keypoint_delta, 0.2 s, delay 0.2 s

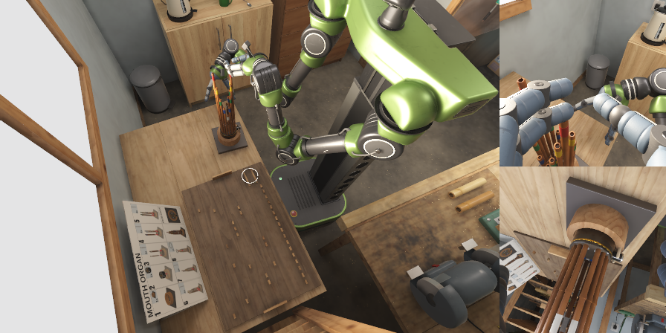R -153 974 871, 1 73 -68, 82 39 43, 126, tips 0 -76 146, 12 74 146, -12 74 147. L -67 662 755, -73 42 55, 61 1 79, 17, tips 0 18 145, 12 -17 147, -12 -15 145. Base. Camera 1911, 0 90 45, 100 0 0

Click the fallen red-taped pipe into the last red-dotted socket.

R499500500t500500500i500500500m500499500 L497489501505501504499502497t500500500i500499500m500496502 B500500500
